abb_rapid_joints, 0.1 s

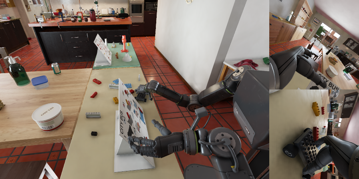R joints 31 10 -1 82 -25 -73 -13, 623 -381 797, -4 -64 -76, 100 -6 0, 77, tips 13 -5 104, 20 84 106, 5 84 105, -8 33 55, -18 33 50. L joints 35 58 -20 142 18 -79 137, 515 233 1095, 81 -55 -23, -56 -83 1, 81, tips 13 10 103, 18 -89 104, 3 -89 105, -11 -90 102, -24 -88 86. Torso joints 636. Base. Camera 477 507 1425, 19 -81 -55, -97 -23 -1
T_ROB_R: MoveAbsJ [31.2,10.1,-0.9,82.1,-24.9,-73.3,-13.0], vmax, fine, tool0;
T_ROB_R: g_MoveTo 76.7;
T_ROB_R: Set_thumb [13.0,-5.2,104.4];
T_ROB_R: Set_index [19.8,84.1,105.7];
T_ROB_R: Set_middle [5.3,84.1,105.3];
T_ROB_R: Set_ring [-8.4,33.3,55.4];
T_ROB_R: Set_little [-17.9,32.7,50.3];
T_ROB_L: MoveAbsJ [34.9,58.2,-19.5,142.2,18.2,-79.5,136.6], vmax, fine, tool0;
T_ROB_L: g_MoveTo 80.6;
T_ROB_L: Set_thumb [12.6,10.3,103.3];
T_ROB_L: Set_index [17.7,-89.0,104.3];
T_ROB_L: Set_middle [3.3,-89.5,105.3];
T_ROB_L: Set_ring [-10.6,-90.1,102.1];
T_ROB_L: Set_little [-23.7,-87.8,85.8];
Set_torso [635.8];
Set_base [0.0,0.0,0.0];

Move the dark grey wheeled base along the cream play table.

T_ROB_R: MoveAbsJ [30.8,10.5,-0.7,81.5,-24.6,-72.3,-12.8], vmax, fine, tool0;
T_ROB_R: g_MoveTo 76.3;
T_ROB_R: Set_thumb [13.0,-5.2,104.3];
T_ROB_R: Set_index [20.6,84.0,105.3];
T_ROB_R: Set_middle [5.4,83.8,105.8];
T_ROB_R: Set_ring [-8.4,33.3,55.3];
T_ROB_R: Set_little [-17.6,32.7,50.3];
Set_base [-0.1,0.0,0.0];
